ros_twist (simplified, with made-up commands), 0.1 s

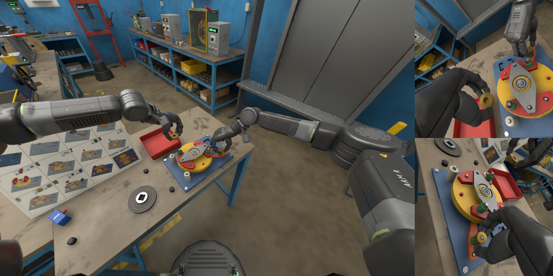R 506 -66 66, -1 -1 -100, 14 99 -1, 24, tips 15 27 124, 24 66 125, 6 65 125, -11 43 56, -22 42 51. L 500 142 166, 0 0 -100, -83 56 0, 26, tips 15 -26 124, 25 -68 125, 6 -67 125, -10 -43 56, -22 -42 51. Base. Head 0 45. Camera 75 0 578, 70 0 -71, 0 -100 0

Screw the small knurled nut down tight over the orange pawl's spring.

right_twist: {linear: {x: 0.004, y: -0.004, z: -0.012}, angular: {x: -0.08, y: 0.00, z: 2.06}}
right_gripper: {position: 0.023}
right_thumb: {thumb_x: 0.000, thumb_y: 0.000, thumb_z: 0.000}
right_index: {index_x: 0.000, index_y: 0.000, index_z: 0.000}
right_middle: {middle_x: 0.000, middle_y: 0.000, middle_z: 0.000}
right_ring: {ring_x: 0.000, ring_y: 0.000, ring_z: 0.000}
right_little: {little_x: 0.000, little_y: 0.000, little_z: 0.000}
left_twist: {linear: {x: 0.000, y: 0.000, z: 0.000}, angular: {x: 0.00, y: 0.00, z: 0.00}}
left_gripper: {position: 0.012}
left_thumb: {thumb_x: 0.000, thumb_y: 0.000, thumb_z: 0.000}
left_index: {index_x: 0.000, index_y: 0.000, index_z: 0.000}
left_middle: {middle_x: 0.000, middle_y: 0.000, middle_z: 0.000}
left_ring: {ring_x: 0.000, ring_y: 0.000, ring_z: 0.000}
left_little: {little_x: 0.000, little_y: 0.000, little_z: 0.000}
cmd_vel: {linear: {x: 0.000, y: 0.000}, angular: {z: 0.00}}
head: {pan: 0.00, tilt: 0.00}
